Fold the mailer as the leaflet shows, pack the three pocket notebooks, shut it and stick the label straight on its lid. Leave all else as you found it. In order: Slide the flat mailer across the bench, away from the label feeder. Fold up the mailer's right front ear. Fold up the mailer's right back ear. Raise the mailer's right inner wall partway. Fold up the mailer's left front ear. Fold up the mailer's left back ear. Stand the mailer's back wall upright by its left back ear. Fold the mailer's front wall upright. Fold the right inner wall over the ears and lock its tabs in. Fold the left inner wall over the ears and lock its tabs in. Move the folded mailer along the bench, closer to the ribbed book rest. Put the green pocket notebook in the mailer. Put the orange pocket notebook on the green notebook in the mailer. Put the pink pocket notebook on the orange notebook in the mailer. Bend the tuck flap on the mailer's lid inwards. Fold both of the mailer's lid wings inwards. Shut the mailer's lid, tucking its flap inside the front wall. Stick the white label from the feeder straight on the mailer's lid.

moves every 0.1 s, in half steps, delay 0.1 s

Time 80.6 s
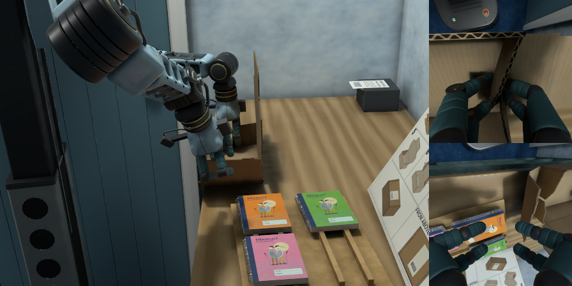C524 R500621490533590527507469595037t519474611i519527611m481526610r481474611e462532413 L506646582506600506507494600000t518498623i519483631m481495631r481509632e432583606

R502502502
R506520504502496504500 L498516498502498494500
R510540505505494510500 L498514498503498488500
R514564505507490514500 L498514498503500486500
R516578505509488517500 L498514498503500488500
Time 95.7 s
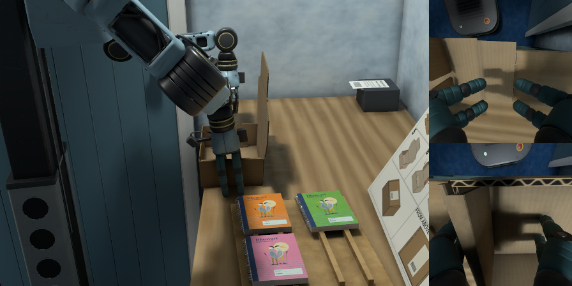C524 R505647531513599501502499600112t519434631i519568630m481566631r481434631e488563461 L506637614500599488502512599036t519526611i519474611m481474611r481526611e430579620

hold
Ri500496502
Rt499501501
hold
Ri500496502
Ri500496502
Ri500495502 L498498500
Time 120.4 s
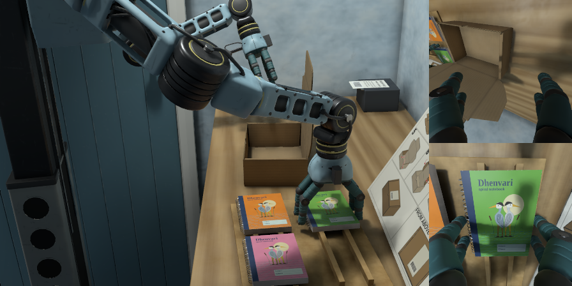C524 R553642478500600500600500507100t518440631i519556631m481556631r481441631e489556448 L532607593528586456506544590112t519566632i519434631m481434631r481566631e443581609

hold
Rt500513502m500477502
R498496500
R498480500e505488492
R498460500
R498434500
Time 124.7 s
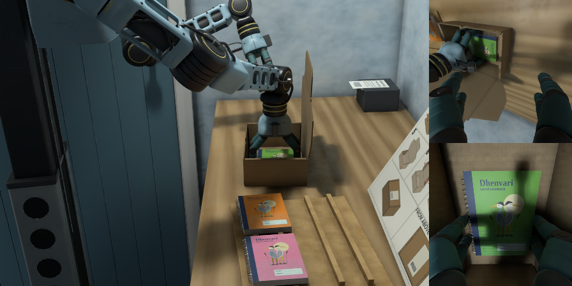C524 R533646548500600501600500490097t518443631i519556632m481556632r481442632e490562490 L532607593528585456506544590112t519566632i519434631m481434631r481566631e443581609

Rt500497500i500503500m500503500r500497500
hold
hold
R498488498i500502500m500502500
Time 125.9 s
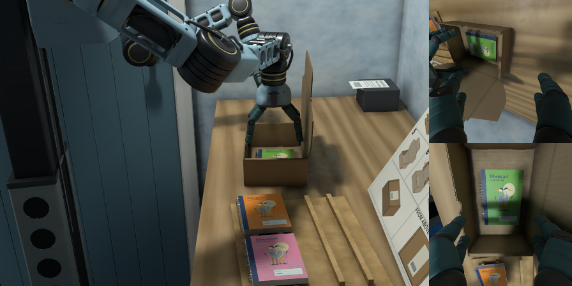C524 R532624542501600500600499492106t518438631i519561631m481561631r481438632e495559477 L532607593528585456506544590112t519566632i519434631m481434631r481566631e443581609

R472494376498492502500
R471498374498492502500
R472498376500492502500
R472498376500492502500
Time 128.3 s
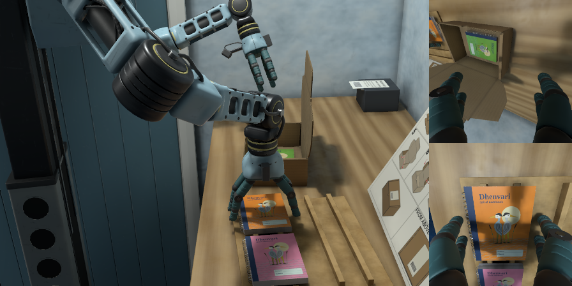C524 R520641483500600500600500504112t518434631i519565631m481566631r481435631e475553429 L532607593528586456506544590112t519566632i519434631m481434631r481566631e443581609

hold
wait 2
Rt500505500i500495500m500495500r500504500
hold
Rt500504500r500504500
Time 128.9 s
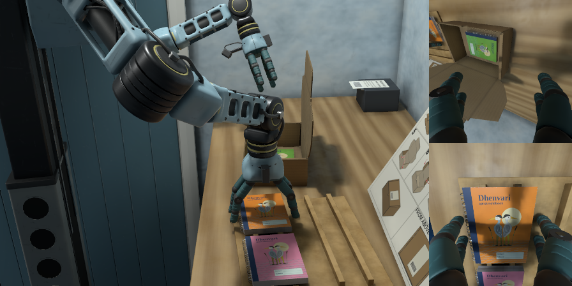C524 R520642483500600500600500504109t518437631i519563631m481563632r481437632e475553430 L532607593528586456506544590112t519566632i519434631m481434631r481566631e443581609

Rt500504500i500496500m500496500r500504500
Rt500504500i500496500m500496500r500504500
Rt500504500i500496500m500496500
Rt500499500i500501500m500496500r500504500
Rt500503501i500495501m500496501r500504501
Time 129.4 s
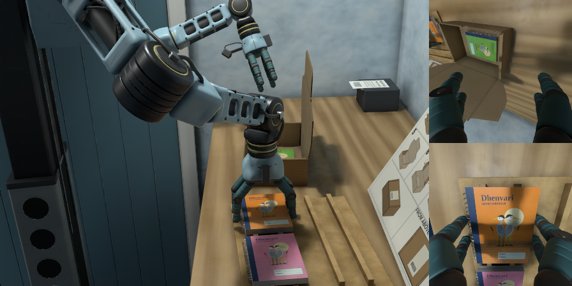C524 R520642483500600500600500504097t518443632i519557632m481557632r481443632e475553430 L532607593528586456506544590112t519566632i519434631m481434631r481566631e443581609

Rt500509502i500486503m500487503r500513503
Rt500515502i500477503m500478503r500521503
Ri500477502m500478502r500522502
Ri500478502r500522502
R498490500m500478502
R498470500
R498448500
R498426500
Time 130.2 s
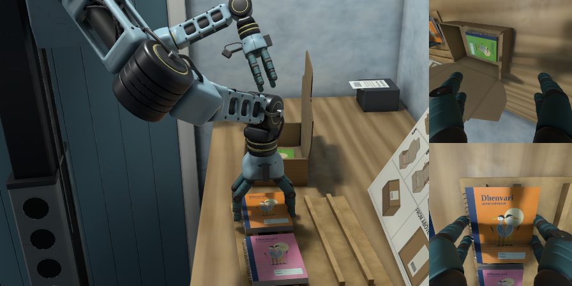C524 R520640483500600500600500504096t518444632i519556632m481556632r481444632e475552429 L532607593528586456506544590112t519566632i519434631m481434631r481566631e443581609

R498422500
R498430500
R498452502
R498474500
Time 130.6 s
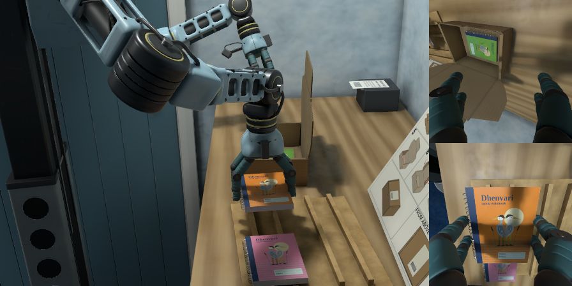C524 R520628483501600500600499504096t518444632i519556632m481556632r481444632e475547425 L532607593528586456506544590112t519566632i519434631m481434631r481566631e443581609

hold
hold
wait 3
R498500502
hold
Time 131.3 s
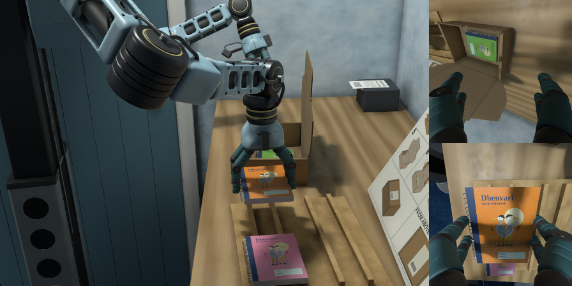C524 R520624483500600500600500504096t518444632i519556632m481556632r481444632e475546425 L532607593528586456506544590112t519566632i519434631m481434631r481566631e443581609

hold
hold
R502498526500502500500
R508498556500504500500
R514498589500506500500
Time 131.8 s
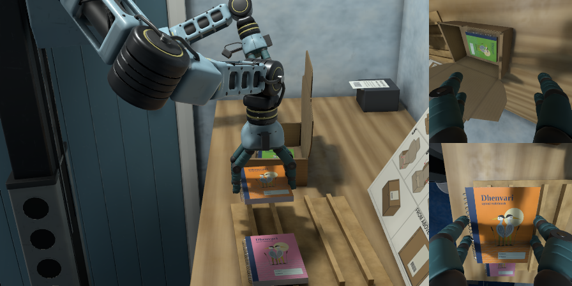C524 R520625484500600500600500504096t518444632i519556632m481556632r481444632e475547425 L532607593528586456506544590112t519566632i519434631m481434631r481566631e443581609

R520498611498506500500e554540581
R523498627500506500500e557538594
R523498631500508498500e555534605
R523496631500508498500
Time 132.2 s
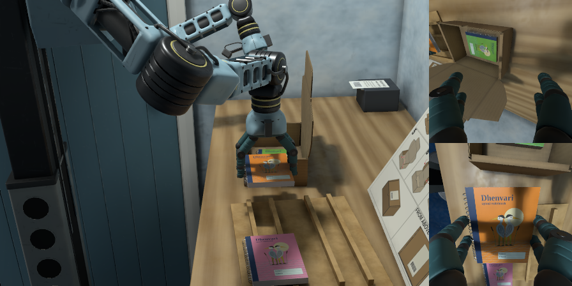C524 R524625502499600500600501500096t518444632i519556632m481556632r481444632e484554439 L532607593528586457506544590112t519566632i519434631m481434631r481566631e443581609

R521496629500508498500
R521496629502506498500
R521498629502506498500
R523498629502506498500
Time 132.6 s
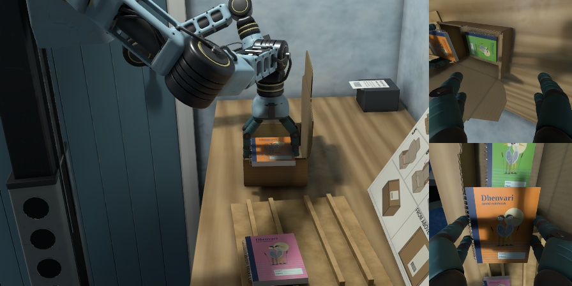C524 R528625526500600499600500495096t518444632i519556632m481556632r481444632e492559459 L532607593528586457506544590112t519566632i519434631m481434631r481566631e443581609

R522502625500508498500
R517526599
R511556567502504498500
R504576532
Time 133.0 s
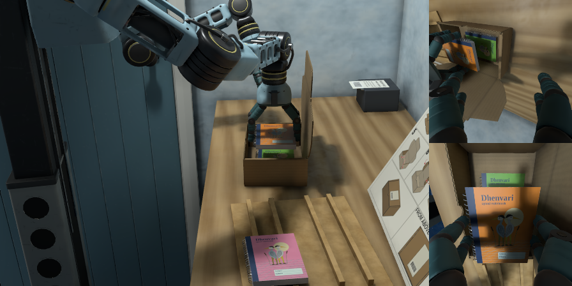C524 R532626548499600499600501491096t518444632i519556632m481556632r481444632e495559483 L532607593528586456506544590112t519566632i519434631m481434631r481566631e443581609

R501580510
R500568498
R498550494
R498528494
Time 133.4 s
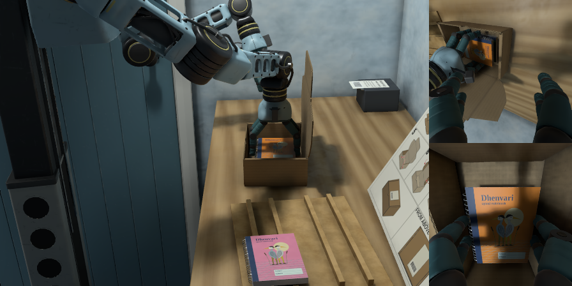C524 R533640553500600499600500490096t518444632i519556632m481556632r481444632e491560494 L532607593528586456506544590112t519566632i519434631m481434631r481566631e443581609

hold
hold
hold
hold
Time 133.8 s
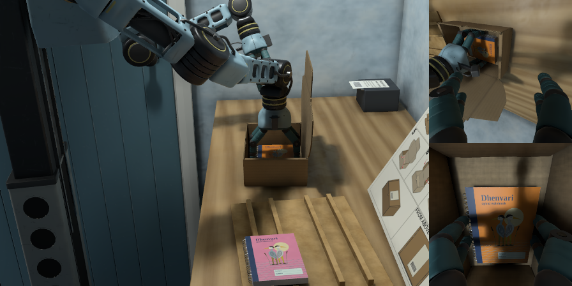C524 R533644552500600500600500490096t518444632i519556632m481556632r481444632e490561495 L532607593528585456506544590112t519566632i519434631m481434631r481566631e443581609

hold
hold
R498498496
hold
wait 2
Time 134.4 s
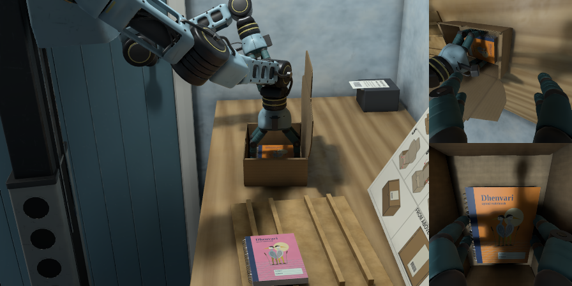C524 R533644552500600500600500490096t518444632i519556632m481556632r481444632e490561495 L532607593528585456506544590112t519566632i519434631m481434631r481566631e443581609

Rt500510501i500484502m500484502r500516502
Rt500503501i500495501m500495501r500505501
Rt500499500i500501500m500501500r500499500
Rt500497500i500503500m500503500r500497500
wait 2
R500494496t500499500
R500478496t500499500i500501500m500501500e511490491
R498456498t500499500r500499500e517488479
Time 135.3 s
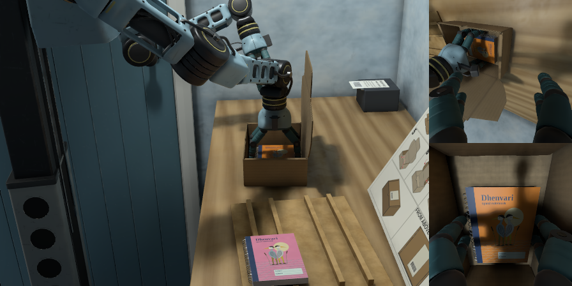C524 R533643552500600500600500490103t518440631i519560632m481560632r481440632e490561494 L532607593528585456506544590112t519566632i519434631m481434631r481566631e443581609

R498428498t500499500
R497410492i500501500m500501500
R493412462
R491428428500498502500
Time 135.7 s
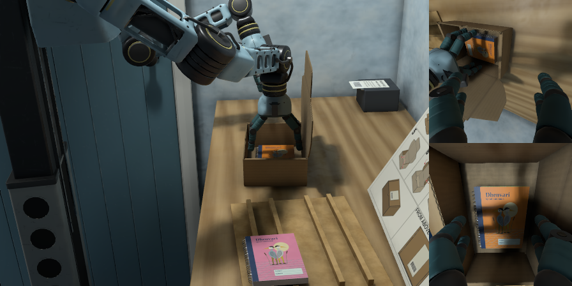C524 R533633552501600500600499491106t518439631i519561632m481561632r481439632e493559488 L532607593528585456506544590112t519566632i519434631m481434631r481566631e443581609

R487456397500496502500
R486480377498496502500
R483494369498496502500e486494379
R481498367498496502500
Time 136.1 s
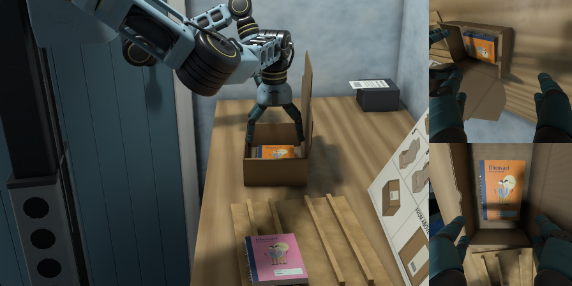C524 R532623536501600501600499492107t518439631i519562631m481561632r481439632e494559469 L532607593528585456506544590112t519566632i519434631m481434631r481566631e443581609

R483498367498496502500
R483498367498494502500
R483498367
R483498367500496500500
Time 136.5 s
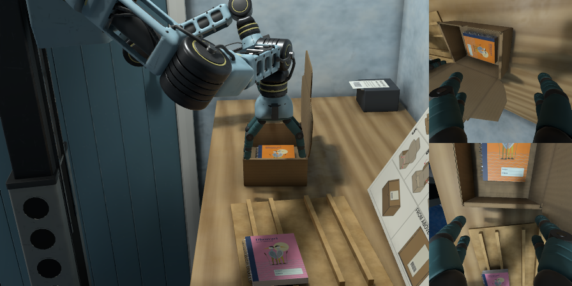C524 R529623513500600500600500495107t518439631i519562631m481561632r481439632e489556448 L532607593528585456506544590112t519566632i519434631m481434631r481566631e443581609

R483498367500496500500
R483500367500494500500
R483498369
R485498371498496502500
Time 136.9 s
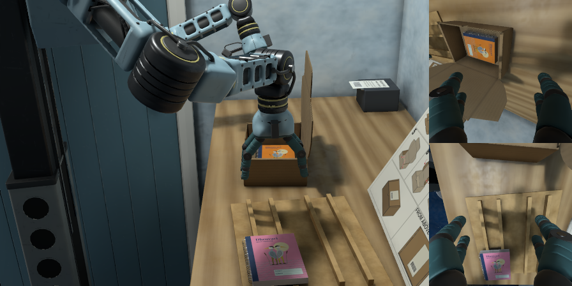C524 R526622489501600501600499498107t518439631i519562631m481561632r481439632e479550430 L532607593528585456506544590112t519566632i519434631m481434631r481566631e443581609

R483498371498496502500
R483498371498494500500
R483496373
R484496379498496500500
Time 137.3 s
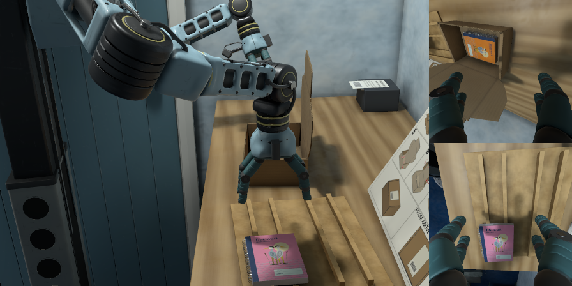C524 R523622465500600500600500501107t518439631i519562631m481561632r481439632e469539418 L532607593528586456506544590112t519566632i519434631m481434631r481566631e443581609

R487498399
R491498422500498500500
R493498456500498500500
hold
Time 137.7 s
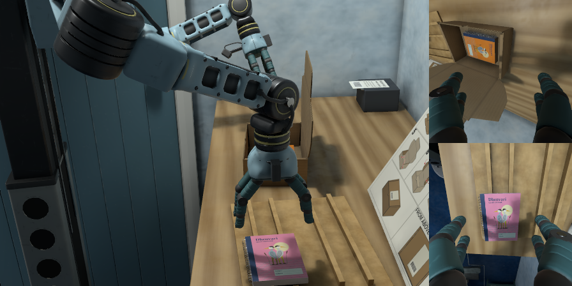C524 R521622445500600500600500503107t518439631i519562631m481561632r481439632e462530412 L532607593528586456506544590112t519566632i519434631m481434631r481566631e443581609

hold
hold
hold
hold
R498498504
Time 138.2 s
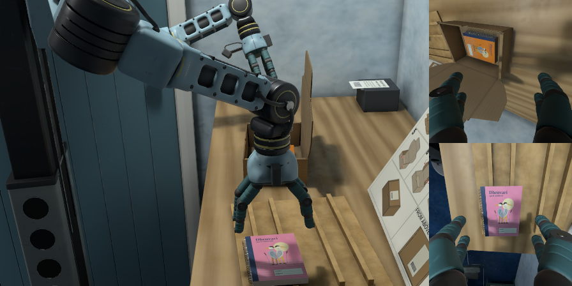C524 R521622443500600500600500504107t518439631i519562631m481561632r481439632e461529412 L532607593528586456506544590112t519566632i519434631m481434631r481566631e443581609

R498498506
hold
hold
hold
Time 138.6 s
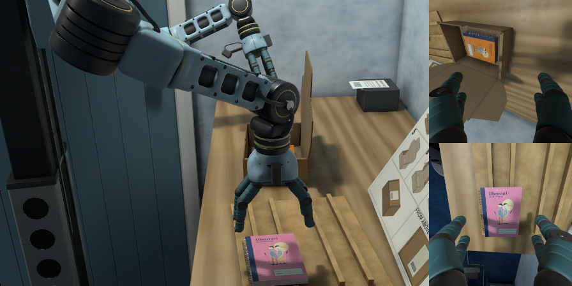C524 R521622444500600500600500504107t518439631i519562631m481561632r481439632e461530412 L532607593528586457506544590112t519566632i519434631m481434631r481566631e443581609

R498518502t500496500i500504500m500504500r500496500
R498540500
R500562500
R502574498e521538519
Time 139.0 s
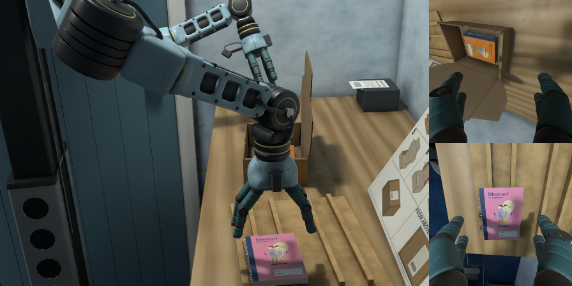C524 R521628444500600500600500504112t518435631i519565631m481565631r481435632e463533413 L532607593528586457506544590112t519566632i519434631m481434631r481566631e443581609

R502568500
R500554500
R498542502
R498534500
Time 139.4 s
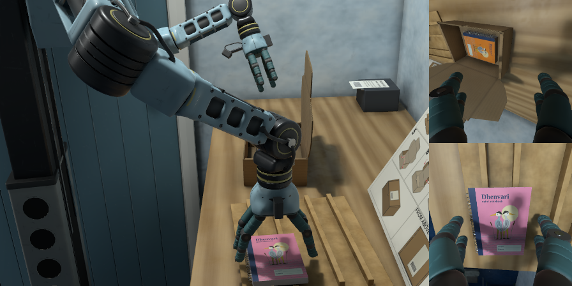C524 R521638443500600500600500504112t518435631i519566631m481565631r481435632e465538416 L532607593528586457506544590112t519566632i519434631m481434631r481566631e443581609

R498520502
R498508500
hold
hold
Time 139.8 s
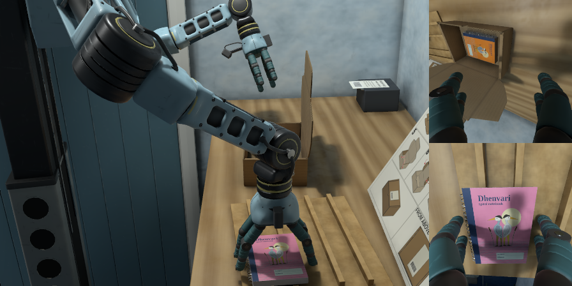C524 R521642443500600500600500504112t518435631i519566631m481565631r481435632e466541417 L532607593528586457506544590112t519566632i519434631m481434631r481566631e443581609

R498498502
Rt500505500i500495500m500496500r500504500
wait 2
Rt500504499i500496499m500497499r500503499
Rt500504500i500496500m500496500r500503500
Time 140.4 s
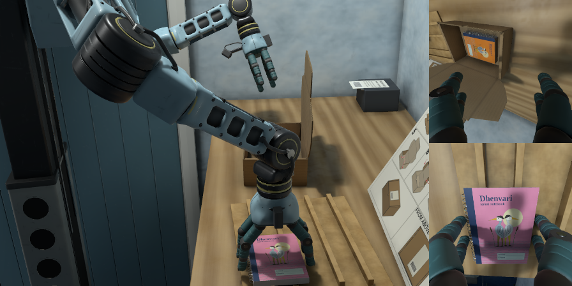C524 R521642443500600500600500504105t518440631i519561632m481561632r481439632e466541417 L532607593528586456506544590112t519566632i519434631m481434631r481566631e443581609

Rt500505500i500496500r500504500
Rt500501500i500498500m500496500r500504500
Ri500501500m500496500r500504500
Rt500504501i500494501m500496501r500504501
Rt500510502i500485503m500488503r500512503
Rt500516502i500477503m500479503r500521503
Ri500476502m500478502r500522502
Rt500515501
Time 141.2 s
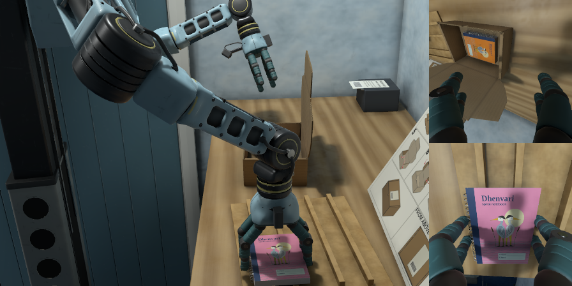C524 R521642443500600500600500504096t518445631i519557631m481557632r481444632e466541417 L532607593528586456506544590112t519566632i519434631m481434631r481566631e443581609

Rr500521502
R498496502
R498480502
R498460500
R498436500
R496420500
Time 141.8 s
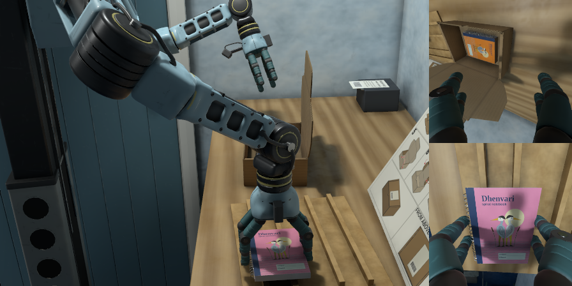C524 R521638443500600500600500504096t518445631i519557631m481557632r481444632e465539416 L532607593528586456506544590112t519566632i519434631m481434631r481566631e443581609

R496424502
R498438502
R498464502
hold
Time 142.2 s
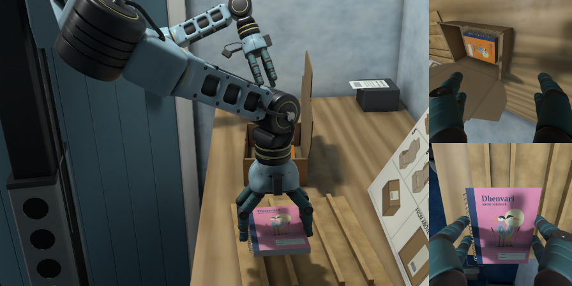C524 R521626443501600500600499504096t518445631i519557631m481557632r481444632e463532413 L532607593528586456506544590112t519566632i519434631m481434631r481566631e443581609

R498494500
hold
hold
R502498528500502500500 L500494500498494506500t500494499i500506500m500507500r500494500
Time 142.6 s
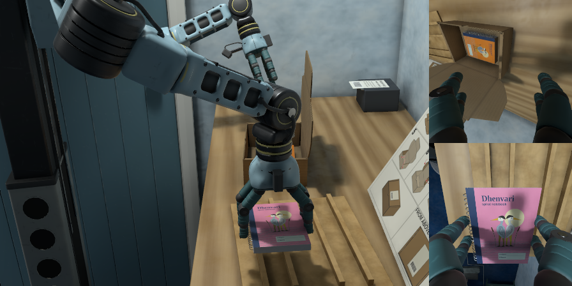C524 R521625443500600500600500504096t518445631i519557631m481557632r481444632e462531413 L532607593528586457506544590112t519566632i519434631m481434631r481566631e443581609

R504498558 L504488500495488512500t500488499i500512500m500513500r500488500e523496488
R508498592500504500500 L508480499493480520500i500511500m500512500r500489500e535492484
R510498614 L510474499492474525500t500489500i500511500m500511500r500489500
R511498628500504500500 L512470497492472529500t500487500i500511500m500512500r500489500
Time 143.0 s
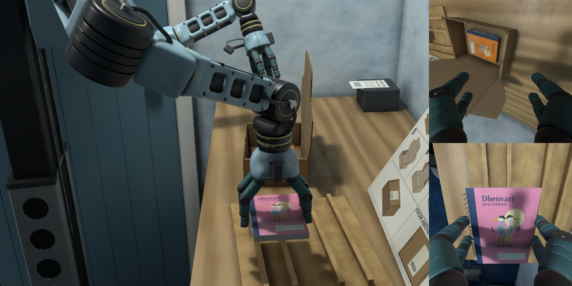C524 R523625454500600500600500502096t518445631i519557631m481557632r481444632e465534415 L533604592524587456495546589094t519555631i519445631m481446631r481555632e447580607

R511498632500504500500 L512470497490470531500t500487500i500511500m500512500r500489500
R511496632500504498500 L512470497490470531500t500488500i500511500m500511500r500490500
R511496632500504498500e557552566 L512470497490470531500t500488500i500511500m500511500r500490500e544478499
R511496632500504498500e557546574 L512470497492470529500t500488500i500511500m500512500r500489500e541476509
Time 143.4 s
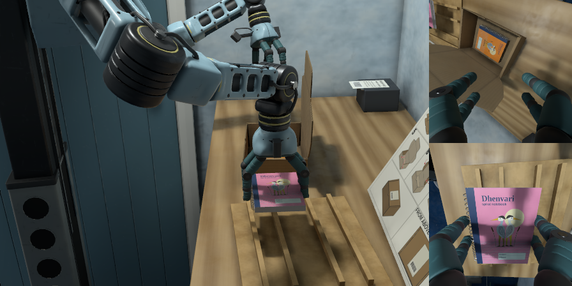C524 R525625477500600500600500500096t518445631i519557631m481557632r481444632e474545423 L536599591516588455469548582066t519539631i519457632m481459631r481543632e455577605

R511498632502504500500 L512470497492470529500t500488500i500511500m500512500r500489500e539474517
R511498632502504500500 L512470497490470529500t500495500i500511500m500512500r500489500e537474520
R511498632502506500500 L512470497490470531500t500495500i500511500m500505500r500489500e537472520
R511496632 L512470497490470531500i500506500m500505500r500494500e537470518
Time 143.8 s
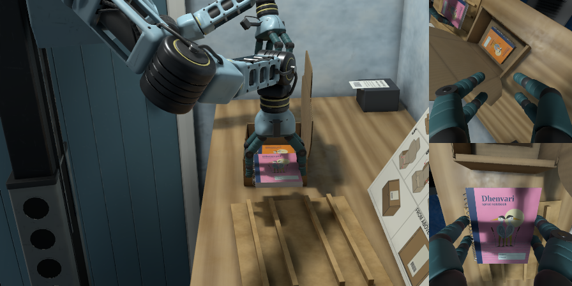C524 R528625501500600500600500497096t518445631i519557631m481557632r481444632e484553438 L538594591508588452446544572041t519527631i519470632m481472631r481531632e461573607

R511498630500504498500 L512470497490470531500t500499500i500502499m500503499r500498499e535470516
R511496630500504498500 L512470497490470529500t500494498i500509497m500511497r500491497e533468516
R509498630500504498500 L512470497490470529500t500499500i500502500m500501500r500498500e531468516
R511496630502504498500 L512470497492470529500t500496499i500507499m500505499r500493499e529468516
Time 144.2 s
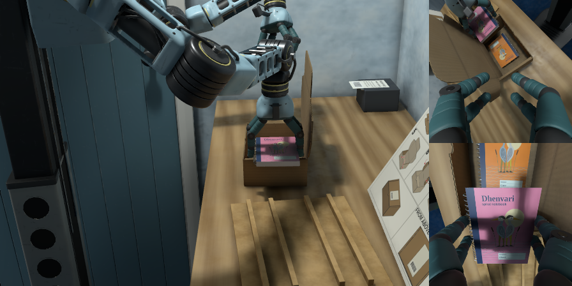C524 R531625525500600499600500494096t518445631i519557631m481557632r481444632e492558457 L541589590501585448426535557029t519523630i519477630m481478630r481523630e467568610

R509500628502504500500 L510470497492470531500t500502501i500498501m500497501r500502501e529468516
R510516612502504498500 L510470495490470531500e527468514
R506536592502504498500 L512470495490470529500e525468514
R504558554 L512470495490468529500e523468512
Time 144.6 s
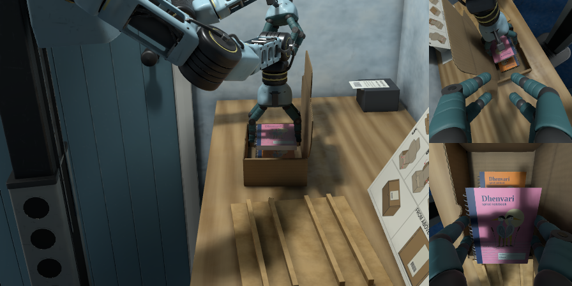C524 R533627547500600500600500491096t518445631i519557631m481557632r481444632e495558479 L543584589495582443411522539030t519524631i519477631m481477631r481523631e472563613

R499570522 L512470495492468529500e523468512
R498564502 L511470491492470531500e523466512
R500548494 L515470485492472529500e525464510
R500528494 L530476464492476525500e532456502
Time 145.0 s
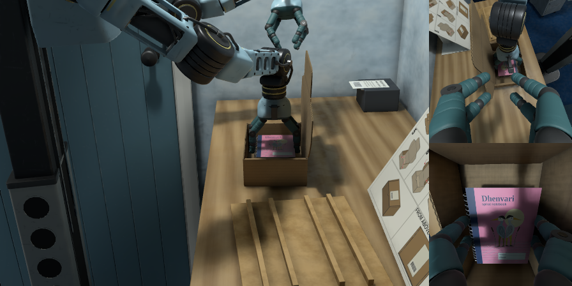C524 R533638553500600500600500490096t518445631i519557631m481557632r481444632e492559492 L546578589491578437402506520031t519524631i519476631m481476631r481524631e476557615

L546482441493482517500e541446485
R498502496 L548490435497488508500
R498498496500500500500 L540494441
L523496460
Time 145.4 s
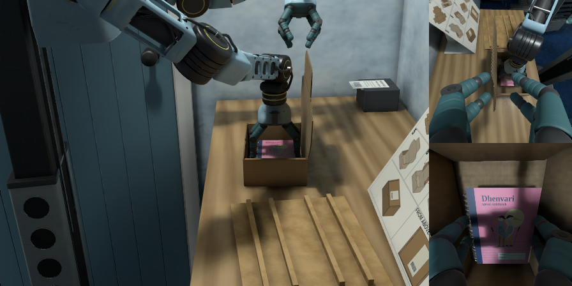C524 R533641553500600500600500490096t518445631i519557631m481557632r481444632e491560493 L554576579490574434401496510031t519524631i519476631m481476631r481524631e482549613

hold
hold
hold
hold
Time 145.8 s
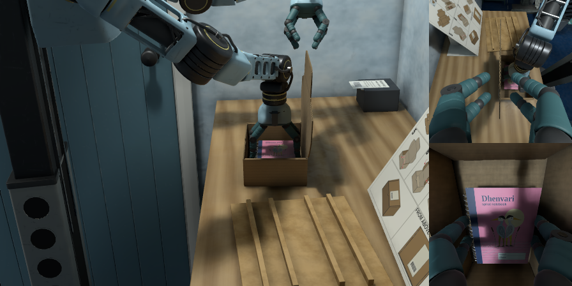C524 R533641552500600500600500490096t518445631i519557631m481557632r481444632e491560493 L556575576491574434401496509031t519524631i519476631m481476631r481524631e485546610

L496500498
R498498494
R499498492
hold
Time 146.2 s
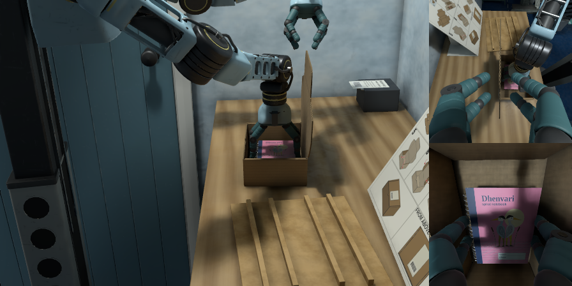C524 R533641552500600500600500490096t518445631i519557631m481557632r481444632e491560493 L556576576491574434401496509031t519524631i519476631m481476631r481524631e485547610

hold
hold
Rt500509502i500486502m500487502r500512502 L495506492
Rt500502500i500498500m500498500r500502500 L495512484
Rt500498500i500502500m500502500r500498500 L494520476
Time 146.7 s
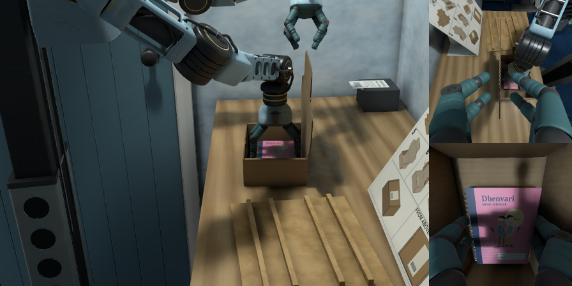C524 R533641552500600500600500490096t518445631i519557631m481557632r481444632e491560492 L556576576491574434401496509031t519524631i519476631m481476631r481524631e485547610

R496494498t500496500i500504500m500504500r500496500 L494522474
R496482498 L494526472
R498464496 L492526472
R498444496t500498500i500500501m500499500 L492526474
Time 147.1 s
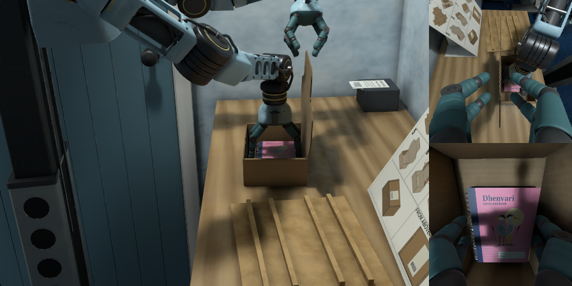C524 R533640552500600500600500490104t518441631i519561631m481561631r481440632e492560492 L555580572491574434401496509031t519524631i519476631m481476631r481524631e484549608

R497428492i500499500m500499500 L492524474
R489418479m500501500 L494522476500502500500
R481418459i500500499m500501500 L495516480
R472434436i500501500 L495508488500500500500
